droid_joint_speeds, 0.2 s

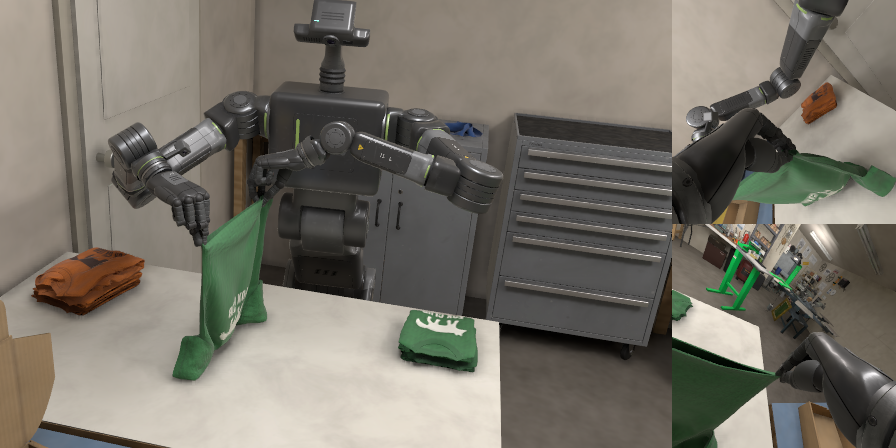R joints 61 35 -30 85 87 -75 -31, 567 -155 1080, 16 31 -94, 44 83 35, 0, tips 8 47 124, 18 48 125, 6 46 62, -10 43 56, -22 41 51. L joints 85 27 -75 123 80 -49 -1, 320 -101 1080, 18 -32 -93, 12 95 -30, 0, tips 13 -40 125, 24 -47 125, 6 -50 126, -10 -43 56, -22 -42 51. Torso joints 311. Base. Camera 1689 217 1590, -92 -10 -37, -13 99 7

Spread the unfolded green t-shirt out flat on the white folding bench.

[-0.10, -0.18, -0.17, 0.04, -0.29, 0.22, 0.13, 1.00, 0.000, 0.000, 0.000, 0.000, 0.000, 0.000, 0.000, 0.000, 0.000, 0.000, 0.000, 0.000, 0.000, 0.000, 0.000, -0.30, 0.42, -0.03, 0.11, 0.15, 0.19, -0.46, 1.00, 0.000, 0.000, 0.000, 0.000, 0.000, 0.000, 0.000, 0.000, 0.000, 0.000, 0.000, 0.000, 0.000, 0.000, 0.000, 0.000, 0.000, 0.000, 0.00]
